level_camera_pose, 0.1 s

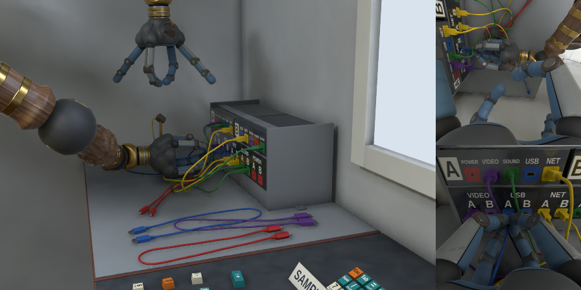R -39 341 1336, 95 5 30, 18 71 -68, 2, tips 0 -10 178, 10 0 178, 0 11 178, -11 0 179. L -156 130 1271, 0 100 0, -36 0 -93, 24, tips 0 22 163, 146 0 158, 0 -22 162, -146 0 158. Base. Camera 1209, -1 23 97, 100 3 0
R490585584595505530518571432002t500500500i500500500m500500500r500500500 L461532568500600500464500407024t500500500i500500500m500500500r500500500 B500500500

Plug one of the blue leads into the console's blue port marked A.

R493586584595505530516575436000t500518488i473500481m500474482r528500480 L461533568500600500464500407024i499500500
